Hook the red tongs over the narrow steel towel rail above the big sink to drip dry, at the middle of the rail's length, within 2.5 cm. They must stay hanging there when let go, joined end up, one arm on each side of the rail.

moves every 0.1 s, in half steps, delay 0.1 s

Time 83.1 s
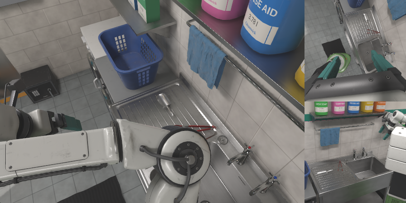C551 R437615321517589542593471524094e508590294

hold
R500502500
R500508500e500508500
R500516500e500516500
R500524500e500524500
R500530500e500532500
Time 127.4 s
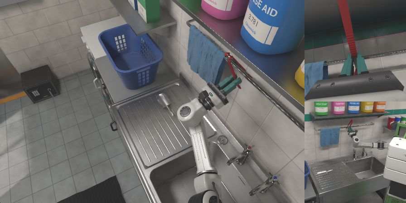C551 R576645395580454538543500410015e535687291

R516530507486500528500
R512532506486500528500
R508538506486500528500
R505546503486500528500
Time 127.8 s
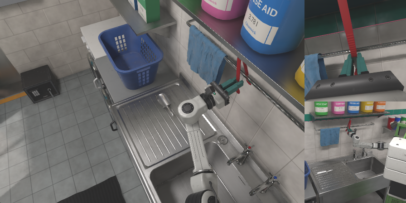C551 R580652397587476542543500410015e533688292

R500552502486500528500
R496556499486500528500
R491556498487500525500
R489554496490500519500
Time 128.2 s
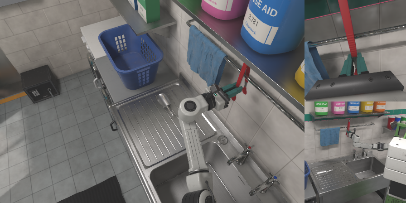C551 R581663397590499543543500410015e531689293

R491546496494500512500
R493536497497500507500
R495532497499500504500
R497528497
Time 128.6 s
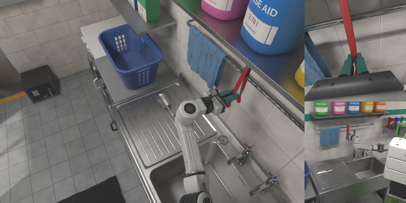C551 R579672397590509543543500410015e529693293

R498520499500500500500
R498512499500500500500
R498506500
hold
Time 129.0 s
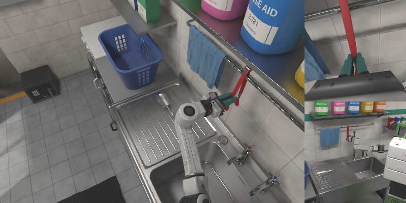C551 R579677397590510543543500410015e528695292

hold
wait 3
R498496499
hold
hold
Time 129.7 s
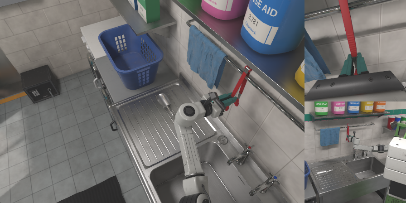C551 R579677397590511543544500410015e528695292

hold
R500498498500500498535
hold
hold
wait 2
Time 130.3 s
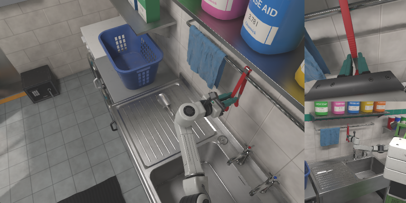C551 R579676397590510543544500410024e528695292

hold
hold
hold
hold
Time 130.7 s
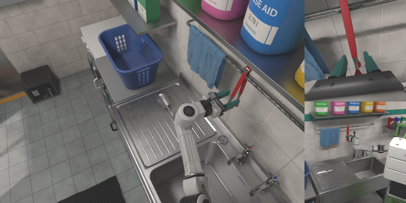C551 R579676397590510543543500410050e528695292

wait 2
R488500494
R477502489
R463502482
R451502476
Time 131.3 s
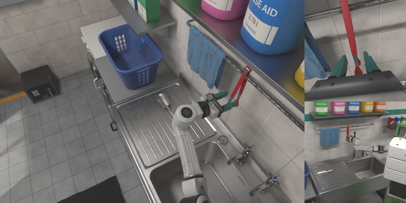C551 R576677395590510543544500410050e528697291

R440504471
R435504468
R433506466
R433504468
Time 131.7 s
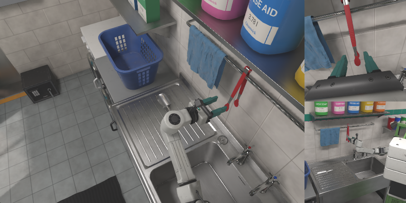C551 R563678389589510544544500410050e526703288

R438504471
R445504474
R458502479
R472502486
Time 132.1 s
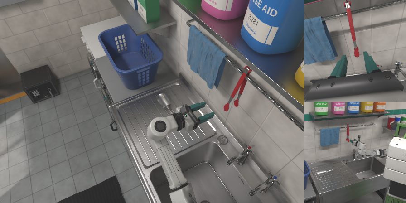C551 R550679383589510544544500410050e523708287

R486500493
hold
hold
hold
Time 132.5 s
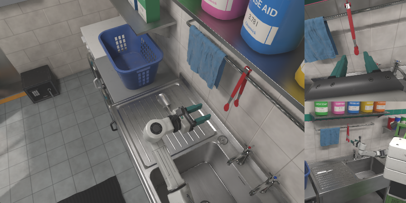C551 R547679381590510543544500410050e522710286

hold
hold
hold
hold
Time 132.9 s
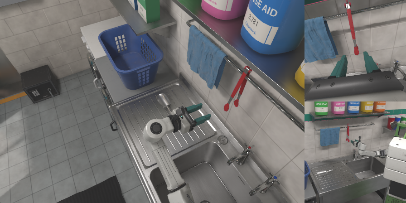C551 R547679381590510543544500410050e522710286

hold
hold
hold
hold
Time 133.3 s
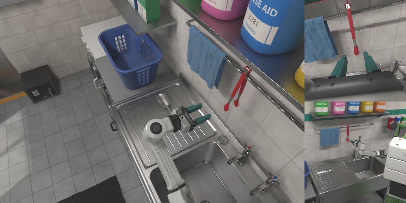C551 R547679381590510543543500410050e522710286

done
